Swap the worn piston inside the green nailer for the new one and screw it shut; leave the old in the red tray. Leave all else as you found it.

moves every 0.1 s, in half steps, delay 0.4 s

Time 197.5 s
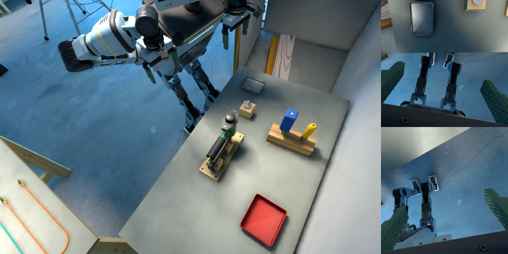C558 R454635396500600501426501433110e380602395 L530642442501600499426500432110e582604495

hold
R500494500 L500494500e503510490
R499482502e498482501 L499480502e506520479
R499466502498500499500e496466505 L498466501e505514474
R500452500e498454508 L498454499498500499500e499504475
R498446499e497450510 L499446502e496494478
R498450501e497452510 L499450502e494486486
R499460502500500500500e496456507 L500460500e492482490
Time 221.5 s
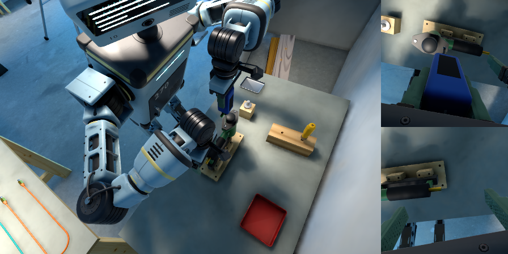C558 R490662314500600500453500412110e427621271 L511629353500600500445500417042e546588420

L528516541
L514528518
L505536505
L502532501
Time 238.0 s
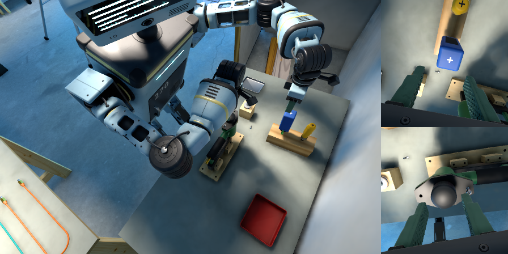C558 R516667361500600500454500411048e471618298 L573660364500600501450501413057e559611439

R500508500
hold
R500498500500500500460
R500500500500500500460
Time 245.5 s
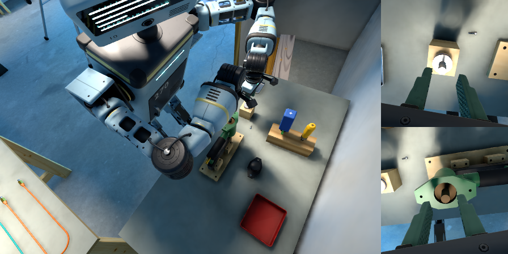C558 R516671361499600500452500412037e471621298 L543692400500600500437500422036e560626474

hold
R500500500500500500463
hold
hold
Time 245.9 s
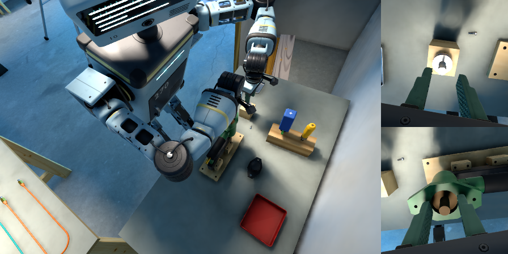C558 R516677360500600500452500412037e471624298 L543692400500600500437500422036e560626474

hold
hold
hold
hold
hold
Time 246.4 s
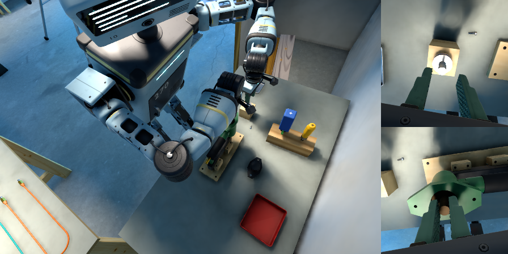C558 R516677360500600500452500412012e471624298 L543692400500600500437500422036e560626474

R500486500
R500472500
R500454500
R500442500
R500422500
R500406500
R501400498
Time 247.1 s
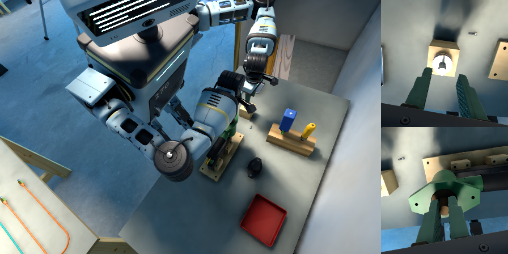C558 R516673360499600500452500412012e471622298 L544692400500600500437500422036e560626474

R502406492e491428504
R509452459500506500500e475444485
R519506424500512500500e466488466
R523540407500514500500
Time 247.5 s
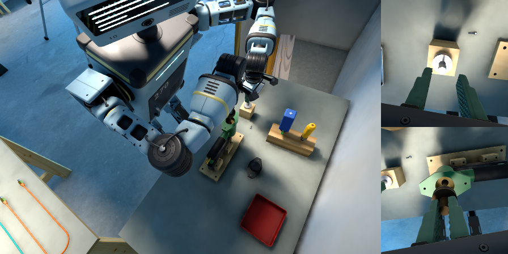C558 R517653360500600500452500412012e471612299 L543692400500600500437500422036e560625474

R526548405500514500500
R525552407500516500500
R525552407498516499500
R525550407499514498500
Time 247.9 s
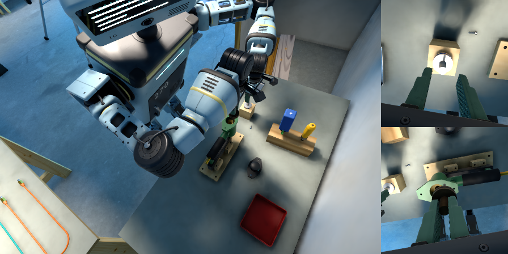C558 R520651346500600500446500416012e465607293 L543692400500600500437500422036e560625474

R523552407501514498500
R524552405500514500500
R525552407498514499500
R525550409498514499500
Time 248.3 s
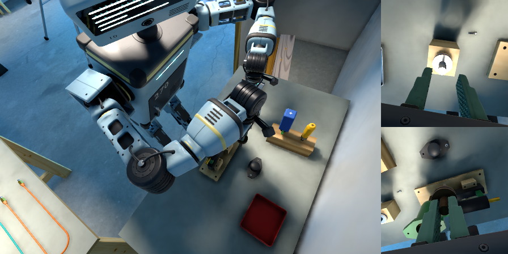C558 R526664323500600500435500424012e459614287 L543692400500600500437500422036e560625474

R525550407499514498500
R526550405501514498500
R526550405500516500500
R525550409498516499500
